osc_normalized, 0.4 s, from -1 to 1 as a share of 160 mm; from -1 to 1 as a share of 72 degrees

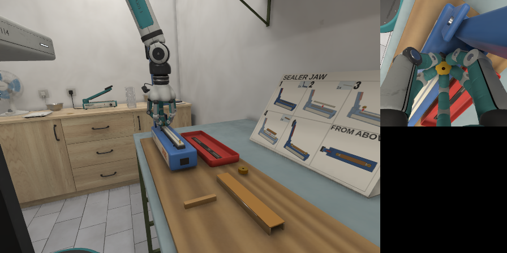R 534 105 102, -1 13 -99, 96 -28 -5, 20, tips 0 -19 146, 18 -5 146, 11 14 146, -10 15 146, -18 -6 145. Camera 473 -615 266, 22 94 -25, 97 -24 -4

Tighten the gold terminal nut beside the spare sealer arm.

[-0.002, -0.002, 0.016, 0.061, -0.023, 0.190, 0.70, 0.000, -0.025, 0.002, 0.014, -0.001, 0.001, 0.018, 0.018, 0.000, -0.015, 0.016, -0.001, -0.024, -0.007, 0.004]
